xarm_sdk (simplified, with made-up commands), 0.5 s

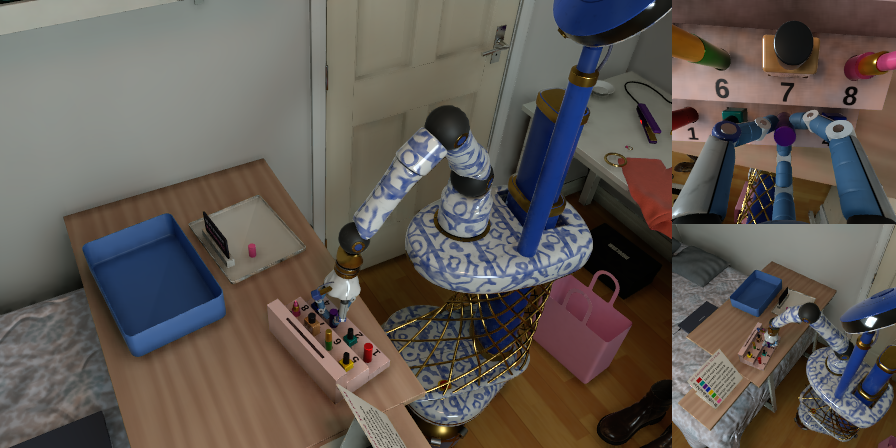R 489 176 61, 21 9 -97, -8 -99 -11, 14, tips 0 -15 145, 16 7 145, -12 7 142. Base. Camera 796 1110 1326, -22 -69 -69, -95 30 2
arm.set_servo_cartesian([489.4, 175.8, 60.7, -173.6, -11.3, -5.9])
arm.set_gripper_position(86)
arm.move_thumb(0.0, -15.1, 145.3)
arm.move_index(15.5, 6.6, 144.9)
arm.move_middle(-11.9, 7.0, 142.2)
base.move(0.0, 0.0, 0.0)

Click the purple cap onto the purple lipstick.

arm.set_servo_cartesian([491.0, 176.5, 71.3, -173.7, -11.3, -5.8])
arm.set_gripper_position(3)
arm.move_thumb(0.0, 7.1, 132.4)
arm.move_index(-13.2, -7.7, 124.9)
arm.move_middle(12.5, -7.4, 125.2)
base.move(0.1, 0.1, 0.0)
